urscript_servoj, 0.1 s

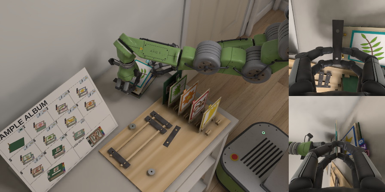R joints -47 46 -17 48 104 -19 69, 550 407 70, 44 88 -18, 12 -25 -96, 0, tips 19 -5 145, 18 6 145, -18 6 145, -18 -5 145. L joints 38 33 44 19 39 -119 112, 530 551 65, -2 0 -100, 33 -94 -1, 16, tips 18 16 130, 18 -16 130, -18 -16 130, -18 16 130. Torso joints 682. Base. Camera -231 1064 1236, 47 -37 -80, -63 -78 -1
servoj([-0.8187, 0.8015, -0.2937, 0.8320, 1.8233, -0.3324, 1.2040]) # right
rq_move(255) # right
set_thumb([0.019, -0.005, 0.145]) # right
set_index([0.018, 0.006, 0.145]) # right
set_middle([-0.018, 0.006, 0.145]) # right
set_ring([-0.018, -0.005, 0.145]) # right
servoj([0.6589, 0.5743, 0.7638, 0.3388, 0.6890, -2.0746, 1.9502]) # left
rq_move(222) # left
set_thumb([0.018, 0.016, 0.130]) # left
set_index([0.018, -0.016, 0.130]) # left
set_middle([-0.018, -0.016, 0.130]) # left
set_ring([-0.018, 0.016, 0.130]) # left
set_torso([0.682])
set_base([0.000, 0.000, 0.0000])

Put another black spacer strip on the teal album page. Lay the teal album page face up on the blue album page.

servoj([-0.8184, 0.8038, -0.2860, 0.8100, 1.8635, -0.3353, 1.1638]) # right
set_thumb([0.019, 0.003, 0.141]) # right
set_index([0.018, -0.008, 0.138]) # right
set_middle([-0.018, -0.007, 0.139]) # right
set_ring([-0.018, 0.007, 0.139]) # right
servoj([0.6563, 0.5687, 0.7664, 0.3406, 0.6883, -2.0730, 1.9518]) # left
rq_move(252) # left
set_thumb([0.018, 0.013, 0.128]) # left
set_index([0.018, -0.008, 0.127]) # left
set_middle([-0.018, -0.008, 0.127]) # left
set_ring([-0.018, 0.009, 0.127]) # left
set_base([0.000, 0.000, 0.0003])
